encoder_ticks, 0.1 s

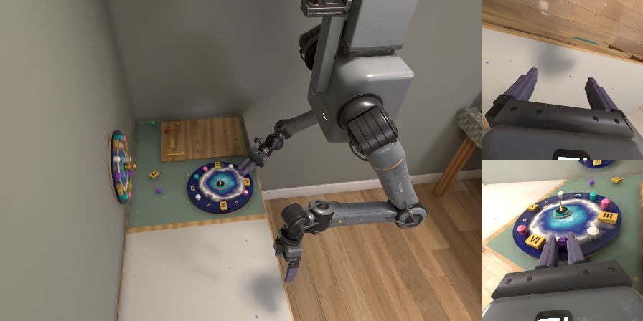R joints -31 0 22 82 -53 14 157, 294 -215 35, 81 50 -31, 53 -85 1, 21. L joints -37 10 6 135 11 -94 -6, 246 348 171, 9 18 -98, -8 98 18, 94. Torso joints 775. Base. Camera 499 887 1233, -12 -69 -71, -99 15 3
1691,2049,2293,2985,1444,2202,3840,21,1631,2161,2114,3580,2176,984,1984,94,775,0,0,2048

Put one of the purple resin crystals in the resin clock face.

1691,2049,2293,2985,1443,2202,3839,37,1631,2161,2113,3579,2176,985,1984,94,775,0,0,2048
